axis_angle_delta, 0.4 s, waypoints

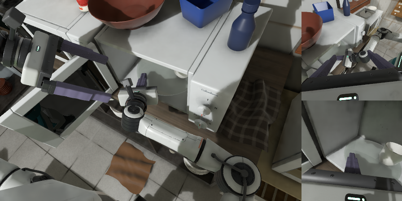R 552 252 21, 78 44 -44, 49 -87 0, 0. L 386 221 247, 44 -57 -69, -72 -69 11, 128. Camera 237 -81 604, 35 37 -86, 52 -84 -15

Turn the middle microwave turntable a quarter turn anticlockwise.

right position: 0.0 0.1 -1.1; gripper: 0.0
left position: 0.0 0.0 0.0
